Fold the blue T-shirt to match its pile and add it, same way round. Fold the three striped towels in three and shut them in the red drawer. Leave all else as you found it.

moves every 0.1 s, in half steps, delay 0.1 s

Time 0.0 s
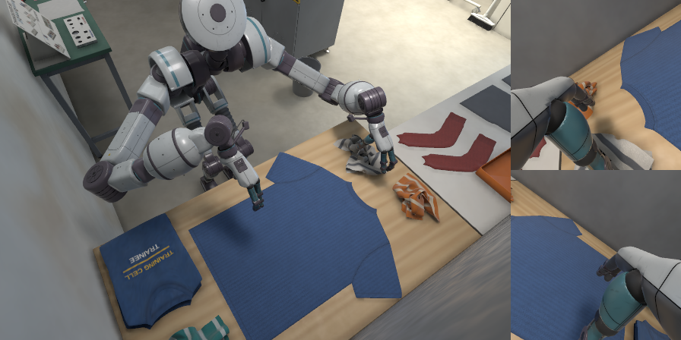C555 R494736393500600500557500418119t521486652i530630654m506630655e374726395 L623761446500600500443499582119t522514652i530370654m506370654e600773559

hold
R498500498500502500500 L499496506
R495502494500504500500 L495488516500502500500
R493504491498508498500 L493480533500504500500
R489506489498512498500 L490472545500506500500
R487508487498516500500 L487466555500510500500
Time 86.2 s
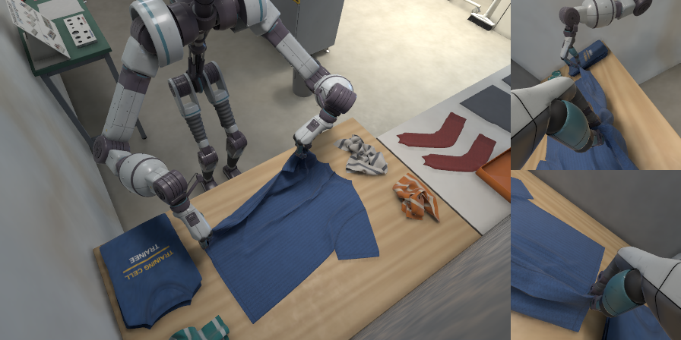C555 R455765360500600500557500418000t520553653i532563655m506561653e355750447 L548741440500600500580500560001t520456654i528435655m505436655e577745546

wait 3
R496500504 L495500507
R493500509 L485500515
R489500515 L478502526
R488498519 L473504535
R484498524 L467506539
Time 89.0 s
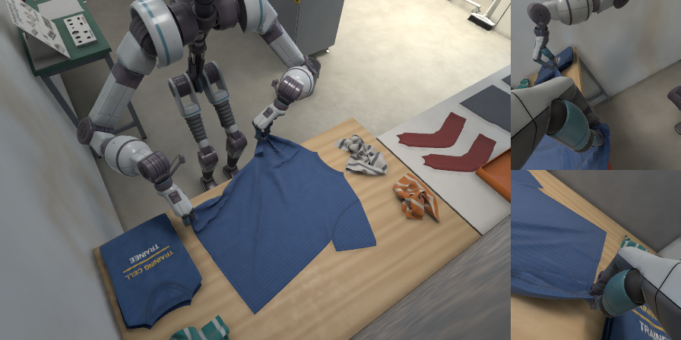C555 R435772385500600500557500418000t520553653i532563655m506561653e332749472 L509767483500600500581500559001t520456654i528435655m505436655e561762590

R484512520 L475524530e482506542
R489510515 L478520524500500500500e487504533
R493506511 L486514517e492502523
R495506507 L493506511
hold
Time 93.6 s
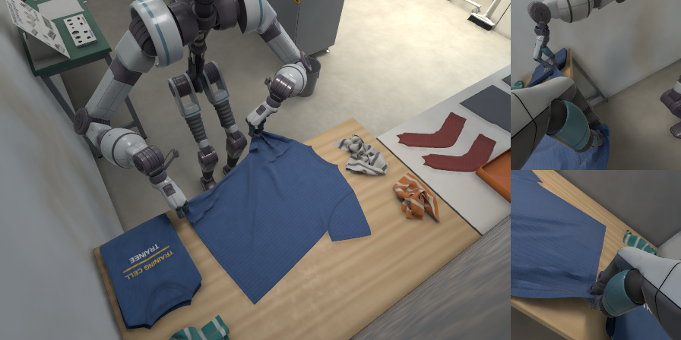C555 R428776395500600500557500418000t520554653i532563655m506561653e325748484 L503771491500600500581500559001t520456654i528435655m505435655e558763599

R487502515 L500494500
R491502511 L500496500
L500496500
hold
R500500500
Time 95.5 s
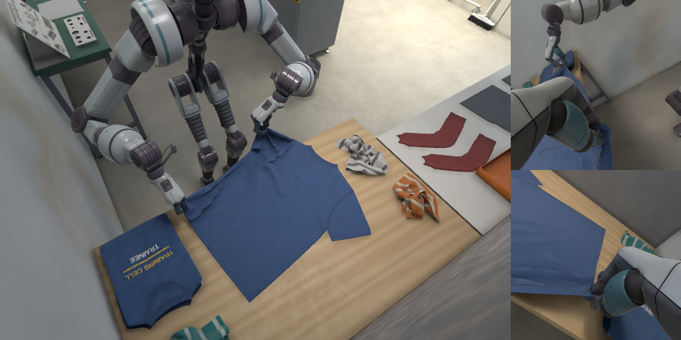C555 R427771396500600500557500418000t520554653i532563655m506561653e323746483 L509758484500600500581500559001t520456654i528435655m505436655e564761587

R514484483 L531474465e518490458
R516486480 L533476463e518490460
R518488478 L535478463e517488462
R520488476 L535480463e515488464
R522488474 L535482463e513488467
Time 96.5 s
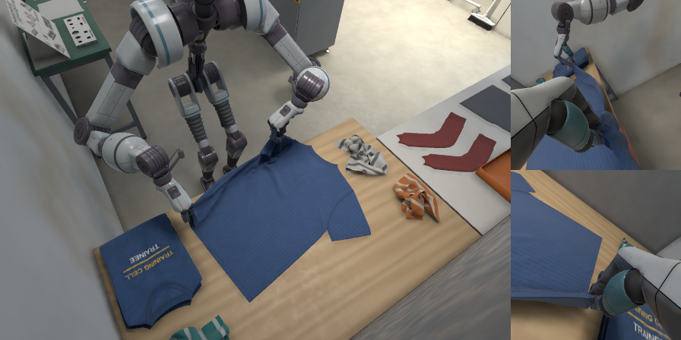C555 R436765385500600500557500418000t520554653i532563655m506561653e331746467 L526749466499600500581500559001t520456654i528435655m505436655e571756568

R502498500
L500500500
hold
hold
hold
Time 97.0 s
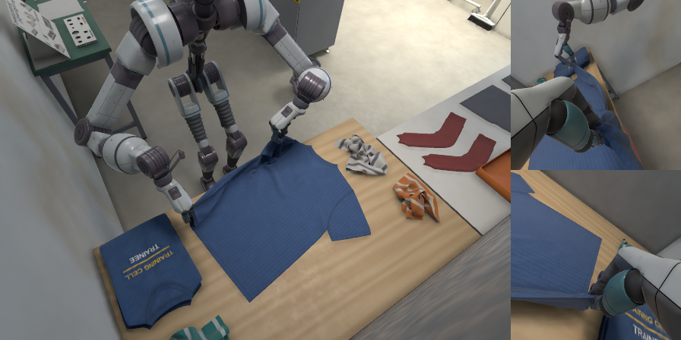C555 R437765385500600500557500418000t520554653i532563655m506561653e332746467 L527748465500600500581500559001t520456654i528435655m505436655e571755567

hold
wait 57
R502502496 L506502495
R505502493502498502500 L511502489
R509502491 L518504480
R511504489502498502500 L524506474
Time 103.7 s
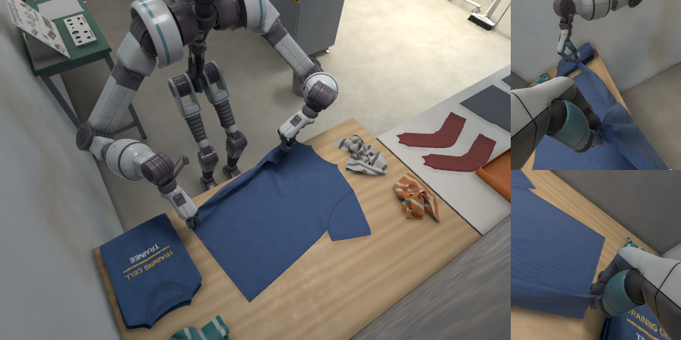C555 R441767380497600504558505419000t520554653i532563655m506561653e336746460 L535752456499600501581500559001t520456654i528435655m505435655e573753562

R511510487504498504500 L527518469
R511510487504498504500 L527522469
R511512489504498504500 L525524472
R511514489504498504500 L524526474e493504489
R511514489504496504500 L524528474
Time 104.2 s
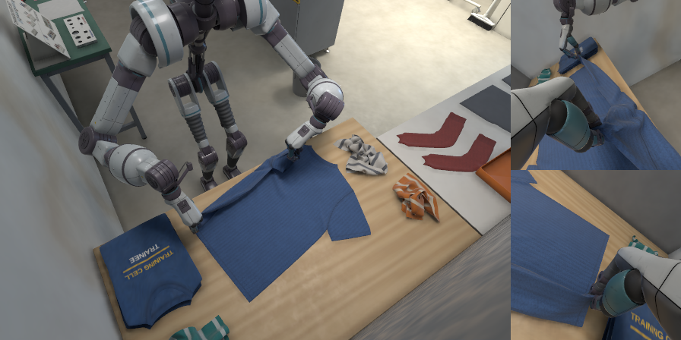C555 R443770377494599509559511420000t520554653i532563655m506561653e340746455 L542758448499600501581500559001t520456654i528435655m505436655e573753558

R509514489504496504500 L522532476
R507516491504498504500 L520534476
R507516493504498502500 L518534478
R507516493504498502500 L518536480
R507518493504498504500 L516538482
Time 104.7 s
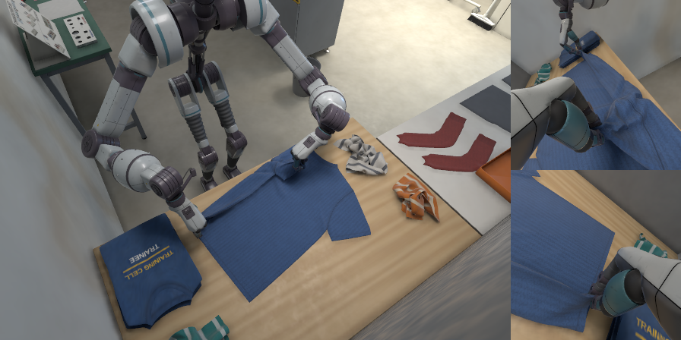C555 R445774375490599513561516423000t520554653i532563655m506561653e344746452 L548766441499600501581500559000t520456654i528435655m505436655e571753556

R505520493504500504500 L517540484
R506520495502500504500 L515538487
R504520498502500504500 L511534489
R502514498502500502500 L507524491
R500510498 L506518495
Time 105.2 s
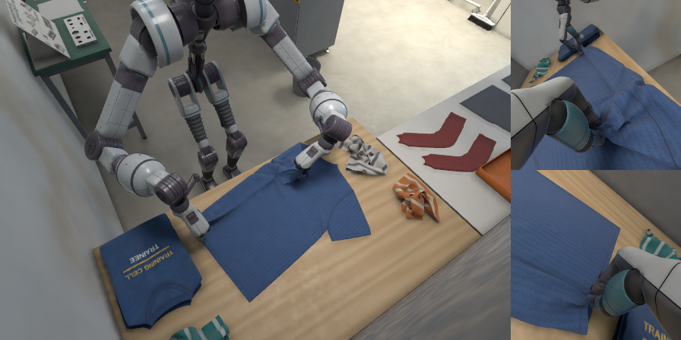C555 R447779374487598516561520423000t520554653i532563655m506561653e348747450 L552776438499600501581500559000t520456654i528435655m505436655e570754555

L504510498
R500502500
hold
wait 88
L502500498
R502502498 L506502497
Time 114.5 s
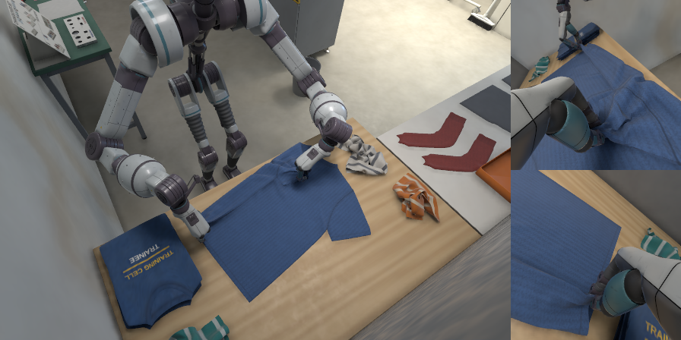C555 R447780374487598516561521423000t519555653i532563655m506561653e348747450 L552778437500600500581500559000t520456654i528435655m505436655e569755555

R504502496 L512504495
R503502494 L515506493
R503502494 L517506490
R503504494 L517506492
R503504494 L517506492
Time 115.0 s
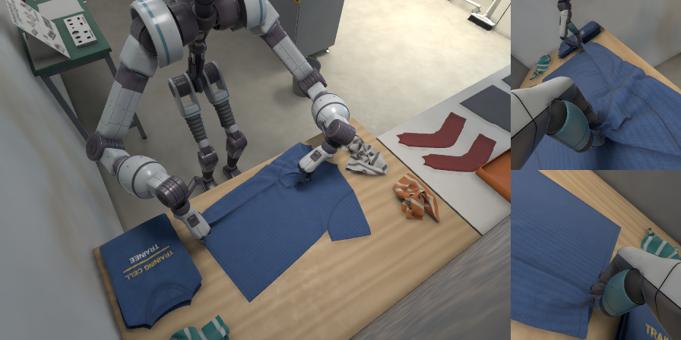C555 R447781372487598516561521423000t519555653i532563655m506561653e349748449 L556779435499600500581500559000t520456654i528435655m505436655e570754553

R503502494 L515504493
R503502494 L512504495
L508504497
L504502498
hold
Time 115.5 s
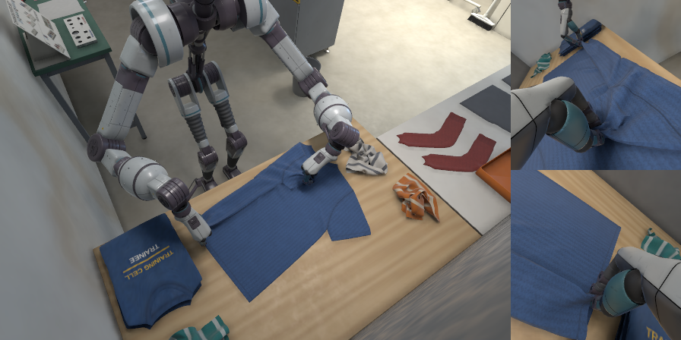C555 R448781371487598516561521423000t519555653i532563655m506561653e350748448 L559780434499600500581500559000t520456654i528435655m505436655e571753552

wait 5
Ri497479490
Rt504518492i498486494m500499498 Lt503473490i501515494m501504497
Rt503494499i499507500m500512501 Lt502497497i502495500m500488500
Rt503473502i500523501m500525502 Lt501520500i502476500m500477501
Rt502467502i499529501m500529502 Lt500527500i500472499m500473500
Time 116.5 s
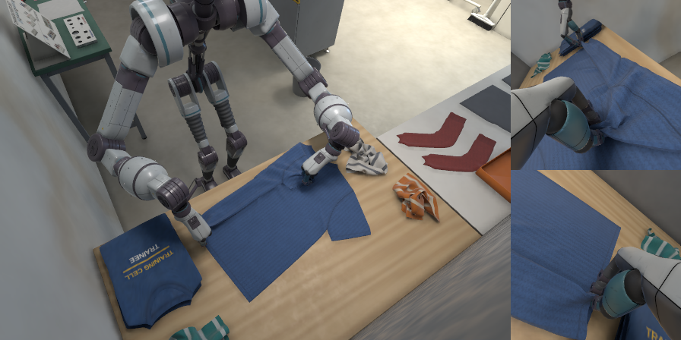C555 R448781371487598516561521423000t519553651i531567655m506568653e350748449 L559780434500600500581500559005t521455653i530432656m506429655e571753552

Rt501469501i498522499 Lt500525500i500475498m500481499
Rt500486499i499513498m500511499 Lt500510499i500488499m500490499
hold
Ri500503500m500503500 Lt500499500
Li500501500
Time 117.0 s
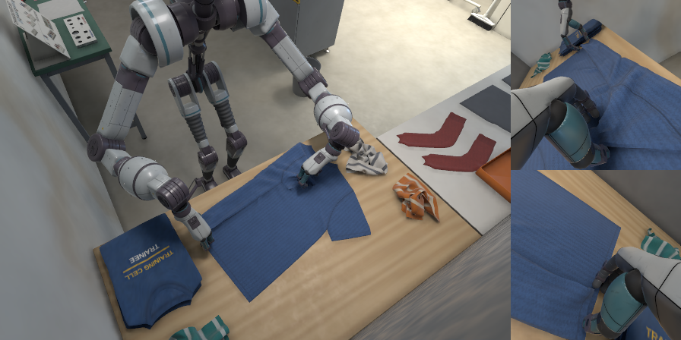C555 R448781371487598516561521423055t522520653i530596654m506595654e350748449 L559780434500600500581500559056t522480653i530404655m506405654e571753552

Li500501500
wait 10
R502500498 L500498500
R502498496496500496500 L502496498
R503498494491500493500 L502492498
R505496491489500491500 L502488496
R509494487489498491500 L503484494500498500500
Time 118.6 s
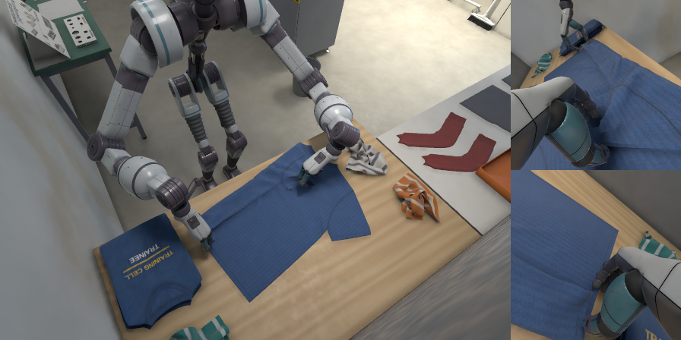C555 R449781370490599512562515423056t522520653i530596655m506596655e349748450 L559779433500600500581500559055t522480653i530404655m506404654e571753552

R510490483487498491500 L507480491500496500500
R514486481489496493500 L509478489500494500500
R516480480493494495500 L511476487500494500500
R518476480498494496500 L513474487500492500500
R516474482498494496500 L517476486500492500500
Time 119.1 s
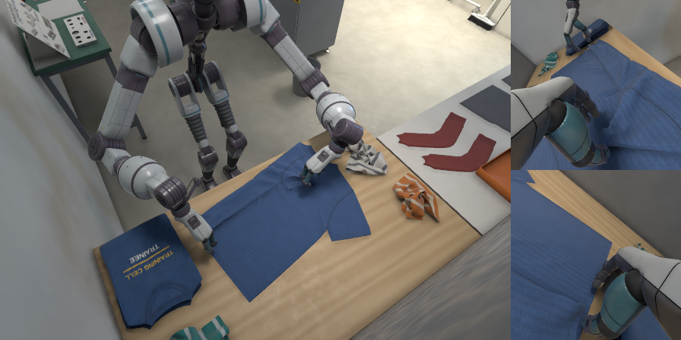C555 R453777365497600504565505424056t522520653i530596655m506596655e350749450 L561773431500600500578500563055t522480653i530404655m506404654e572751549

R516474482 L517478486500492500500
R517470484498496498500 L517478486500494498500
R517470486498494498500 L517476486500494498500
R515470487496496498500 L517478486498494500500
R513472487498496498500 L515480489498494500500
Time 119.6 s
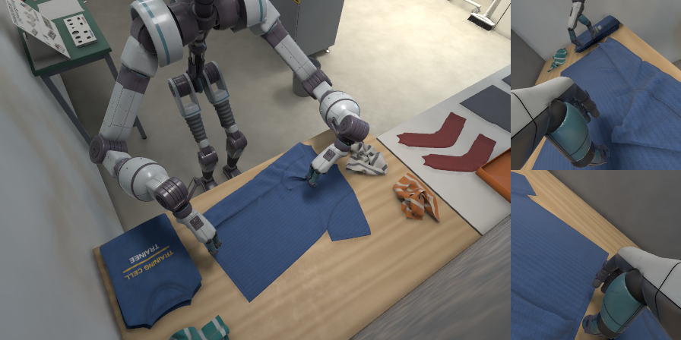C555 R457769361498600502569503427056t522520653i530596655m506596655e353747445 L566767427500600500574500567055t522480653i530404655m506404654e574748546

R513474489498496498500 L515482489500496500500
R511478491 L513484489500496500500
R507484493500498498500 L509490493
L506496497
R500496500
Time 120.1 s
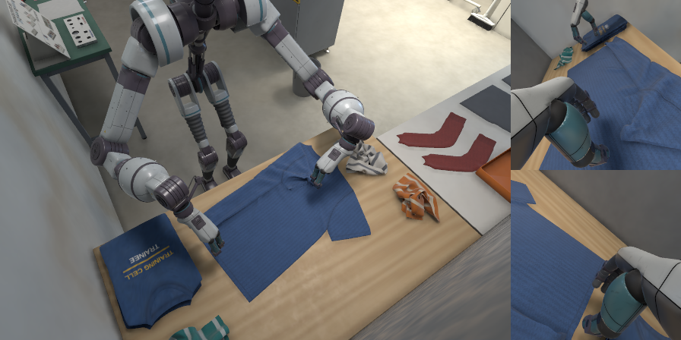C555 R460764358500600501570501429056t522520653i530596655m506596655e356745441 L569763424500600500571500570055t522480653i530404655m506404654e575746543

hold
R502500500
L500500500
hold
R502500498 L502498498
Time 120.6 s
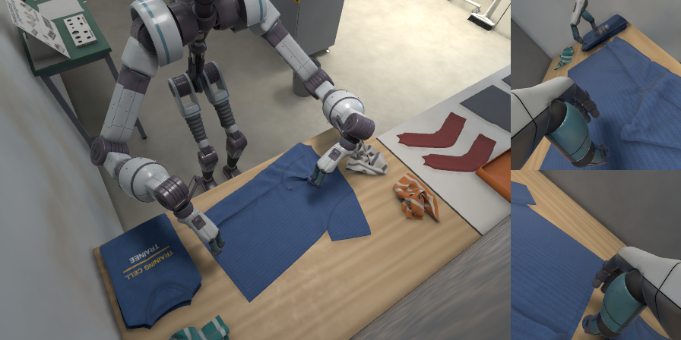C555 R460764358500600501570501429056t522520653i530596655m506596655e356745441 L569763424500600500571500570055t522480653i530404655m506404654e575746543

R507498491500496500500 L511498489500496500500
R514496483500492500500 L522496480500492500500
R525494472500486500500 L535494469500490500500
R533494465500484500500 L544492460500488500500
R538492458500480500500 L550492453500484500500
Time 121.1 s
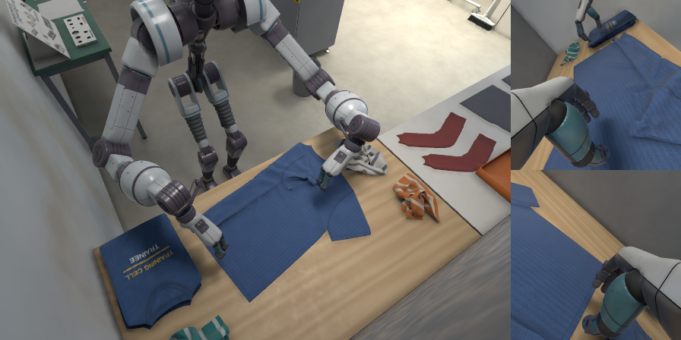C555 R464763354499600501575501434056t522520653i530596655m506596655e360744438 L575762420500600500567500574055t522480653i530404655m506404654e576744540

R540492456498478498500 L554492449500482498500
R542490456498478498500 L556490449500482498500
R542490456500480498500 L558490449498482498500
R542490454500480500500 L558490449498482498500
R542492456500478500500 L556492451498482498500
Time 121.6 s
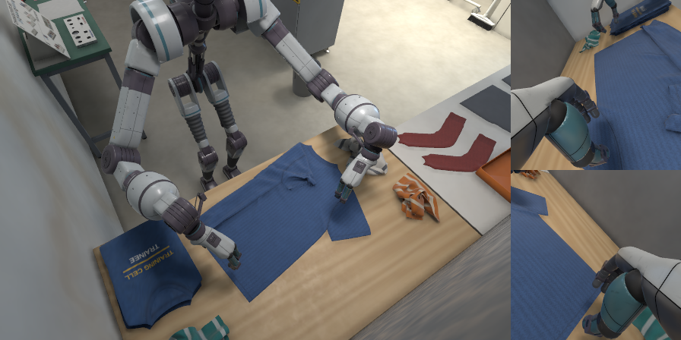C555 R475760342500600501587501450056t522520653i530596655m506596655e372740428 L589760406499600501555500584055t522480653i530404655m506404654e577737529

R538492458500480498500 L552490453498484498500
R533492465500484498500 L544492460498486498500
R524494474498488500500 L533492471498488498500
R516494482498492500500 L522496480500492498500
L511496489
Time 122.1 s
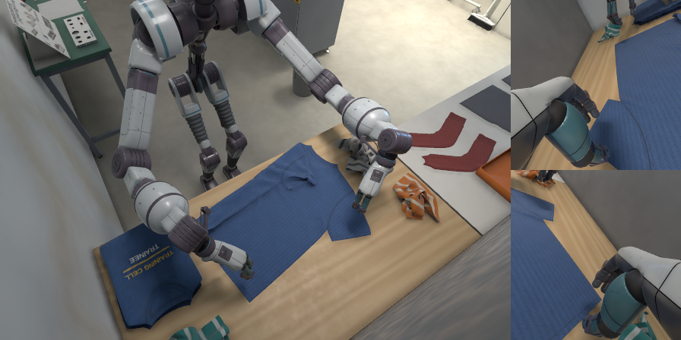C555 R484759333499600501593501464056t522520653i530596655m506596655e386734420 L600758396499600500544500590055t522480653i530404655m506404654e577729519

hold
hold
hold
B502500500
B512500500
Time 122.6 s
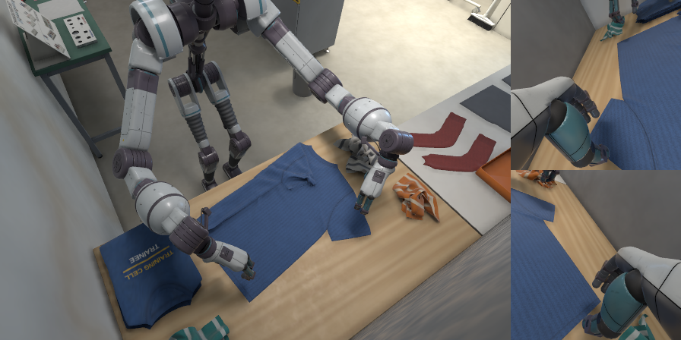C555 R484759332500600500594500465056t522520653i530596655m506596655e387734419 L601758395500600500543500590055t522480653i530404655m506404654e577728517

B528500500
B542500500
B549500500
R507512491 B547500500
R500500498500498500500 B536500500
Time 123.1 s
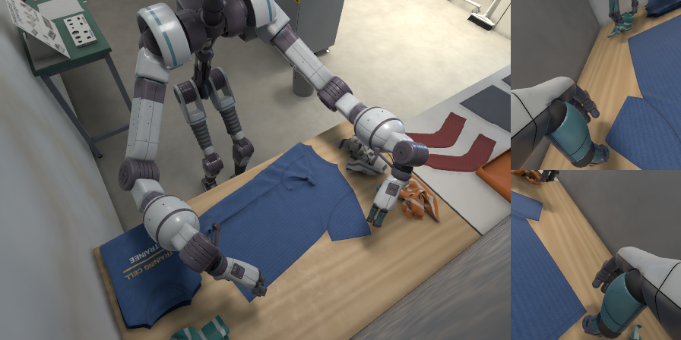C555 R495759317500600500594500465056t522520653i530596655m506596655e396734406 L612759380500600500543500590055t522480653i530404655m506404654e585728505

R495490507 B519500500
hold
hold
hold
hold
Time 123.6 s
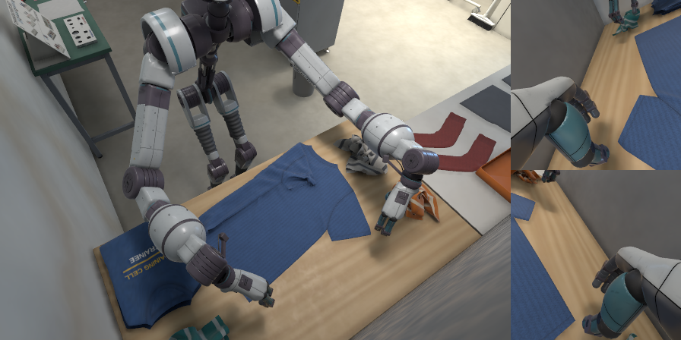C555 R498758312500600500594500466056t522520653i530596655m506596655e402734398 L615757375500600500543500590055t522480653i530404655m506404654e591727497

hold
hold
hold
hold
hold
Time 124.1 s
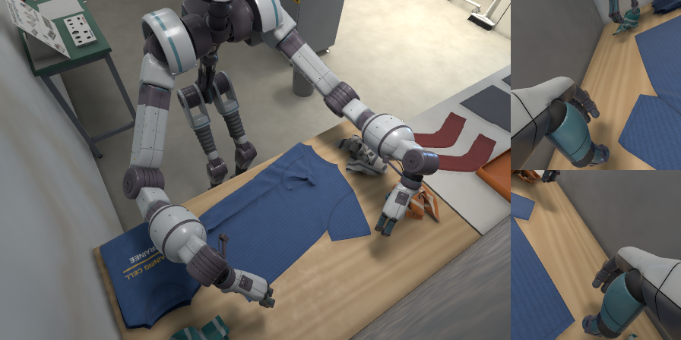C555 R498759311500600500594500466056t522520653i530596655m506596655e402734398 L616758374500600500543500590055t522480653i530404655m506404654e591728497

hold
R502504500500496500500t500503500i500498500m500497500 L500504498500504500500t500497500i500502500m500502500
R500504502500490500500t500505500i500497500m500498500 L496504500500508498500t500495500i500503500m500501500
R501506506498484500500t500501500i500499500m500499500 L492506501498510498500t500499500i500501500
R501510508498480500500t500503500i500497500m500499500 L492510501498514498500t500496500i500502500m500501500
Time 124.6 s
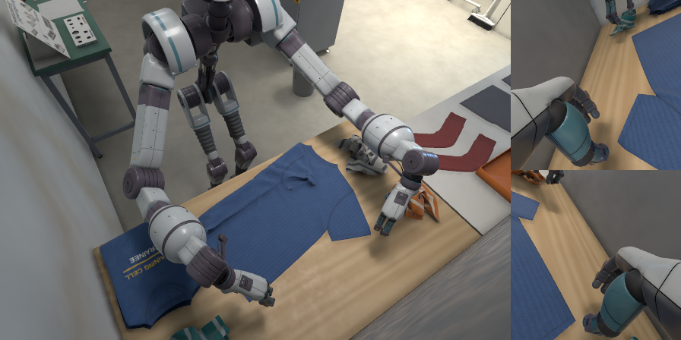C555 R499759312500600500595500470051t522523653i530594655m506594655e402734398 L615759374501600500547500588051t522477653i530407655m506406654e591727497

R503512508498476500500t500500501i500499500 L490514501498518498500t500501500i500501500
R503514508498474500500 L490514501498520498500i500501500
R501514508498472500500t500499500i500501500 L490516501498520498500i500499500
R501514510500472498500 L490514501498520496500
R501514508500474498500 L490514501498520496500
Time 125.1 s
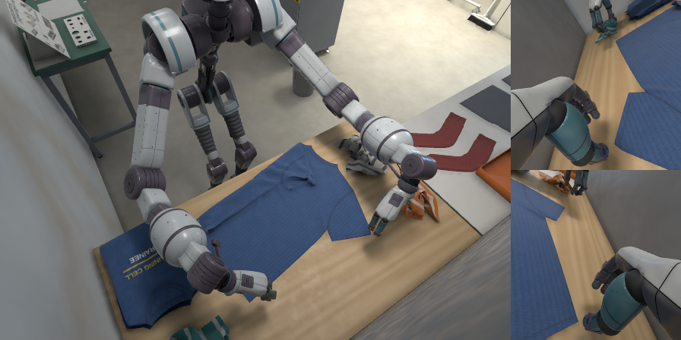C555 R499762314500600497600500493050t522523653i530593655m506593654e403733397 L612763374502600497561501579050t521477653i530407655m506407654e590728496

R503516510498474500500 L488514501496520498500
R503514510498472500500 L488514499496518498500
R503512510498472500500 L490514501498518496500
R503512508498472500500 L490514501498520496500
R501514508498472500500 L488514501498520498500
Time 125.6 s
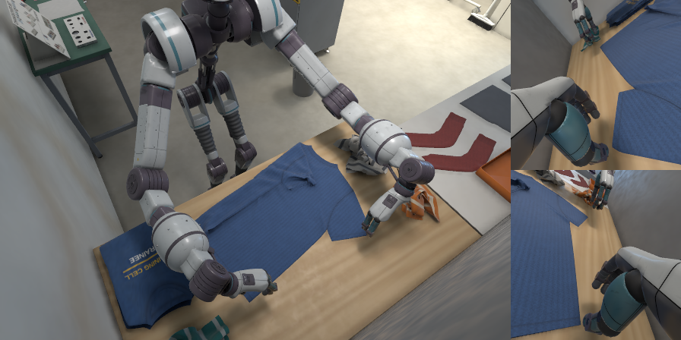C555 R500766316502600496598499518050t522523653i530593655m506593654e406732396 L610766375505600493574501567051t521478653i530407655m506407654e589728494

R501516508500474500500 L488514499498520498500
R501514508500474500500 L490514499498520498500
R503512510498472500500 L490514501498520496500
R503514508498474500500 L490514503498520496500
R503514508498476500500 L490514503498518498500
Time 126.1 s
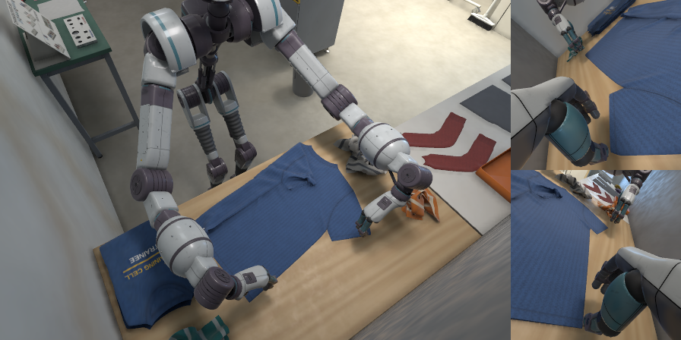C555 R500770319503600495591499542050t522523653i530593655m506593654e411730394 L607770374506599489585501552051t521478653i530407655m506407654e588727492

R503510508498478500500 L492512501498516498500
R501508506498482502500 L492510501500512498500
R500506504500488502500 L494506501500508498500
R500504502500494500500 L498502500500504500500
R500502500500498500500 L500500500500502500500
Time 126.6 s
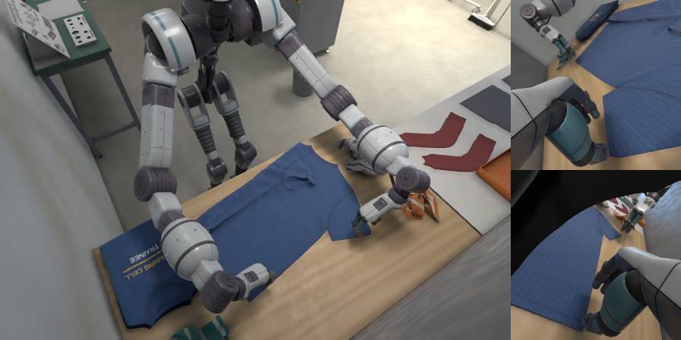C555 R500772320504600494583500556050t522523653i530593655m506593654e415728393 L605772375506599487591500542051t521478653i530407655m506407654e587726490

hold
hold
R500504502 L498506500
R500508502 L496510500
R500516504 L496516500
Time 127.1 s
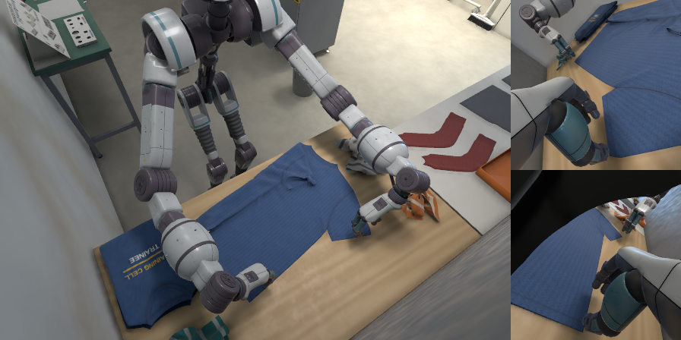C555 R500773320504600494582500557050t522523653i530593655m506593654e415728393 L605773375506599487591500542051t521478653i530407655m506407654e587726490

R502520504 L496520500
R502526504 L496524500
R500526504 L496526500
R500528504 L498526500
R500526502 L498528500
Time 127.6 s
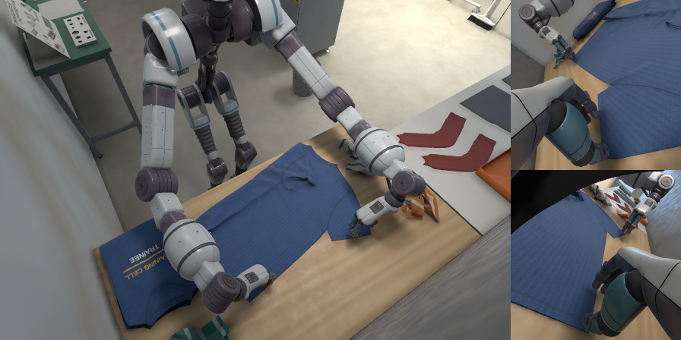C555 R501779321504600494582500557050t522523653i530593655m506593654e415730394 L604779375506599487591500542051t521478653i530407655m506407654e585728490

R502524500 L500526500
R502522500 L500522500
R500518500 L500518500
R500512500 L500512500
R498508500 L500506500
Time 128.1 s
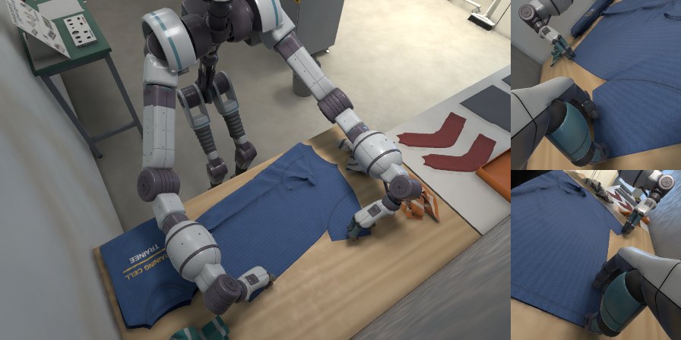C555 R501784321504600494582500557050t522523653i530593655m506593654e416732395 L603785375506599487591500542051t521478653i530407655m506407654e584730490

hold
L500504500
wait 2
Ri501501500 L502504500
L502506500
Li500501500
hold
R500506500
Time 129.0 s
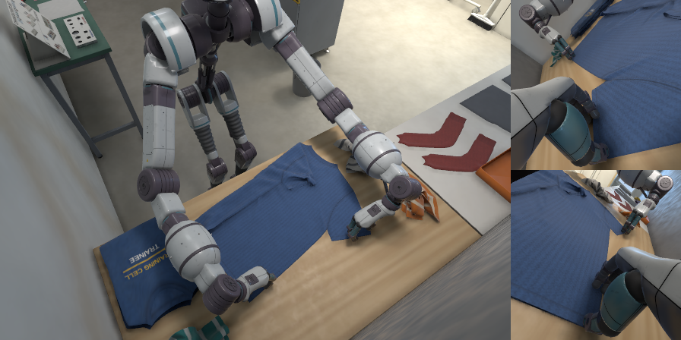C555 R501784321504600494583500556050t521523653i530593654m506593654e416732395 L603785375505599487591501542051t521478653i529407654m506407654e584730490

Li501501500
Rt500502500i500499500m500498500 Lt500498500m500501500
R500506500t500505500i500496500m500495500 Lt500495500i500504500m500505500
R502506502 L500506500
R504506504t500504500m500495500 Lt500495500i500504500m500505500
R504506504t500504500i500496500m500495500 Lt500496500i500505500m500505500
R504506502t500504500i500496500m500495500 Lt500496500m500505500
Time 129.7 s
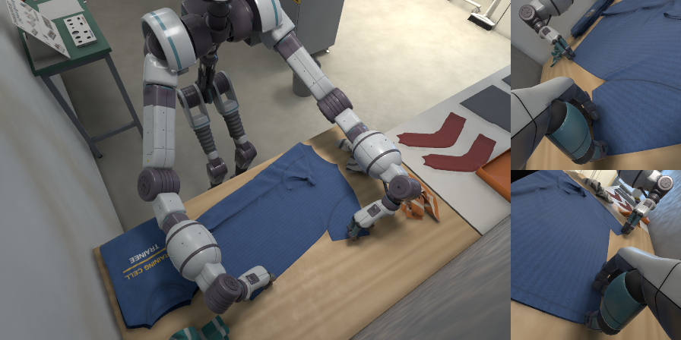C555 R501784322504600494582500557041t521527653i530589654m506587654e416732396 L603785375505599487591501542042t522472653i529409654m506412654e584730490

R504506502t500504500i500496500m500495500 Lt500496500i500505500m500505500
R504506502t500504500i500496500m500495500 Lt500495500i500505500m500505500
R504506504t500504500i500496500m500495500 Lt500495500i500505500m500505500
Rt500505500m500495500 Lt500495500i500505500m500505500
R504508502t500505500i500497500m500495500 Lt499495500i501506500m500505500
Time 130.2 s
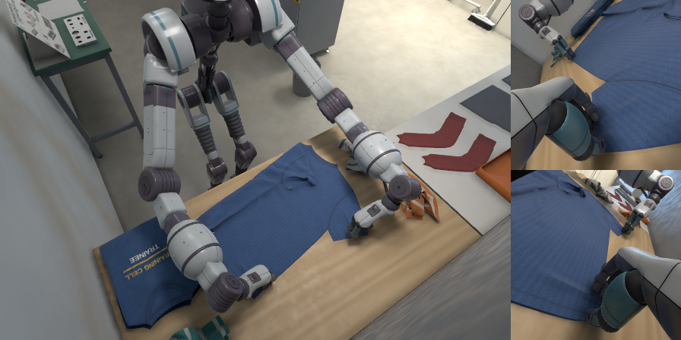C555 R503784323504600494582500557029t521532653i530584654m506579655e417733396 L603785375505599487591501542029t522466654i529414655m506420654e584730490

R504508502t500505500i500497501m500495500 Lt499495500i501506500m500505500
R504506504t500505500i500497501m500495500 Lt500495500i500506500m500505500
R504508502t500505500i500496500m500495500 Lt500495500i500506500m500505500
R504508502t500505500i500494500m500495500 Lt500495500i500507500m500505500
R504508502t500505500m500495500 Lt500495500i500507500m500505500
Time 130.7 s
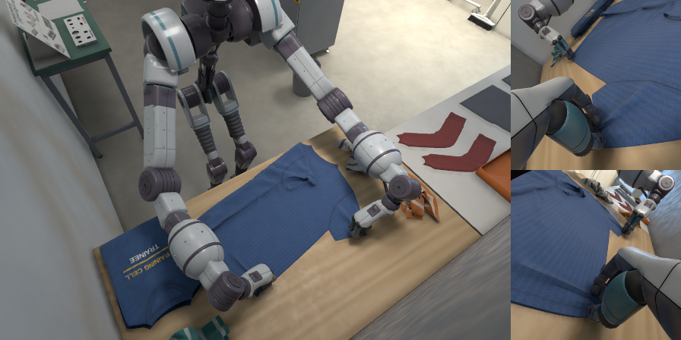C555 R504784323504600494582500557016t521539653i530578655m506571655e417733396 L603785375505599487591500542014t522459654i530421655m506428654e584730490

R504508502t500506500i500495500m500494500 Lt500494499i500508499m500505500
R504508502t500506500i500494500m500494500 Lt500494500i500508499m500505500
R502508502t500506500i500494500m500494500 Lt500495500i500507499m500505500
Rt500507499i500494499m500494499 Lt500496500i500506500m500505500
R500508500t500508499i500493499 Lt500494500i500506500m500505500
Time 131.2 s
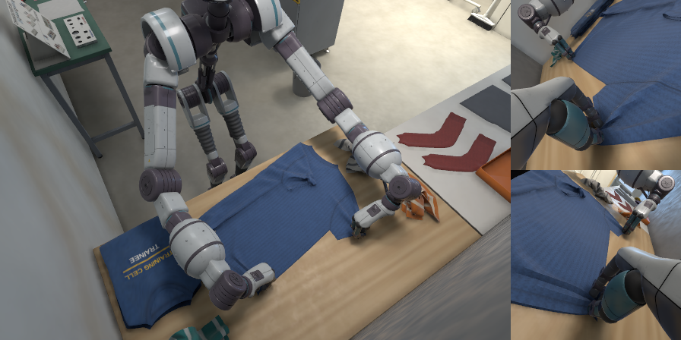C555 R505784324504600494582500557003t521544654i530571655m506564656e417733396 L603785375506599487591500542000t522452654i530430655m506436655e584730490

Rt501503499i500493500 Lt500493499i500507499
Rt501508498i500496499m500496498 Lt500491498i500507498m500503499
Rt502520493i500490495m500492496 L504510500t502480493i499514495m501507497
Rt503530489i499484492m501490495 Lt503470487i499520491m501510494
Rt503532487i499482492m501489494 Lt503468486i499522490m501511494
